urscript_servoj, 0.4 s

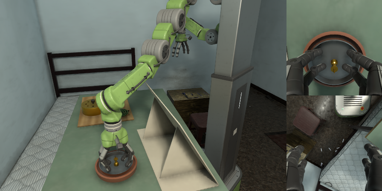R joints 8 -40 78 79 112 157 14, 388 -241 236, 0 0 -100, 0 100 0, 126, tips 18 -74 147, 18 74 147, -18 74 147, -18 -74 147. L joints 100 46 -7 38 153 90 -63, -21 733 38, -1 1 -100, 44 90 0, 50, tips 18 34 147, 18 -32 147, -18 -26 146, -18 27 146. Torso joints 799. Base. Camera -524 1078 554, 66 -65 -39, -71 -70 -3
servoj([0.1467, -0.7050, 1.3556, 1.3748, 1.9580, 2.7404, 0.2398]) # right
rq_move(0) # right
set_thumb([0.018, -0.074, 0.147]) # right
set_index([0.018, 0.074, 0.147]) # right
set_middle([-0.018, 0.074, 0.147]) # right
set_ring([-0.018, -0.074, 0.147]) # right
servoj([1.7538, 0.7964, -0.1263, 0.6593, 2.6693, 1.5692, -1.0979]) # left
rq_move(154) # left
set_thumb([0.018, 0.034, 0.147]) # left
set_index([0.018, -0.032, 0.147]) # left
set_middle([-0.018, -0.026, 0.146]) # left
set_ring([-0.018, 0.027, 0.146]) # left
set_torso([0.799])
set_base([0.000, 0.000, 0.0000])

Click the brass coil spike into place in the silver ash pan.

servoj([0.1444, -0.7073, 1.3569, 1.3767, 1.9564, 2.7413, 0.2411]) # right
servoj([1.7531, 0.8053, -0.1305, 0.6473, 2.6730, 1.5610, -1.0941]) # left
rq_move(43) # left
set_thumb([0.018, 0.063, 0.147]) # left
set_index([0.018, -0.063, 0.147]) # left
set_middle([-0.018, -0.057, 0.147]) # left
set_ring([-0.018, 0.058, 0.147]) # left
set_base([0.000, 0.000, 0.0001])
